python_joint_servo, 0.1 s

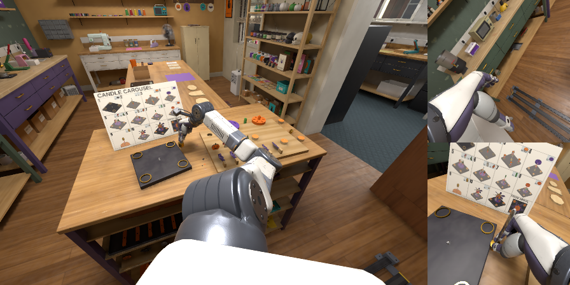R joints -32 51 61 88 63 -67 24, 337 -727 81, 28 24 -93, 59 -80 -3, 0, tips 15 35 125, 17 51 125, 6 45 62, -10 42 56, -22 42 51. L joints 58 55 -31 112 58 -97 35, 555 313 248, 0 0 -100, -100 0 0, 96, tips 15 12 123, 21 -106 124, 4 -106 125, -13 -107 122, -28 -104 102. Torso joints 711. Base. Head -81 37. Camera 64 -86 577, 13 -78 -61, -99 -16 0
right.servo_j([-0.566, 0.891, 1.057, 1.540, 1.094, -1.173, 0.422])
right.gripper.move(0.000)
right.move_thumb(0.015, 0.035, 0.125)
right.move_index(0.017, 0.051, 0.125)
right.move_middle(0.006, 0.045, 0.062)
right.move_ring(-0.010, 0.042, 0.056)
right.move_little(-0.022, 0.042, 0.051)
left.servo_j([1.013, 0.966, -0.542, 1.949, 1.013, -1.685, 0.619])
left.gripper.move(0.096)
left.move_thumb(0.015, 0.012, 0.123)
left.move_index(0.021, -0.106, 0.124)
left.move_middle(0.004, -0.106, 0.125)
left.move_ring(-0.013, -0.107, 0.122)
left.move_little(-0.028, -0.104, 0.102)
torso.move(0.711)
base.move(0.000, 0.000, 0.000)
head.move(-1.408, 0.651)

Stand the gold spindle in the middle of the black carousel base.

right.servo_j([-0.529, 0.917, 0.959, 1.630, 1.094, -1.193, 0.494])
right.move_thumb(0.018, 0.049, 0.121)
right.move_index(0.018, 0.045, 0.123)
right.move_ring(-0.010, 0.043, 0.056)
left.servo_j([1.012, 0.967, -0.541, 1.949, 1.014, -1.684, 0.619])
head.move(-1.406, 0.652)
